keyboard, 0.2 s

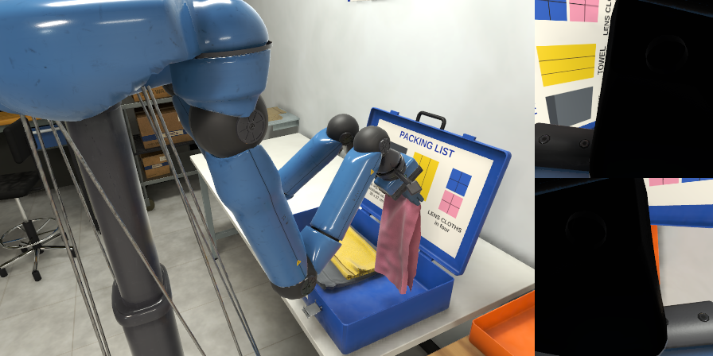R 331 461 794, 58 77 25, 71 -63 31, 2. L 289 461 895, 58 77 25, -71 63 -30, 2. Base. Camera 850, -3 43 90, 100 7 0

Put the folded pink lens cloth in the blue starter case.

R> d2 f14 w9 k1 j1 z2 L> d2 f14 w8 k1 j1 z2
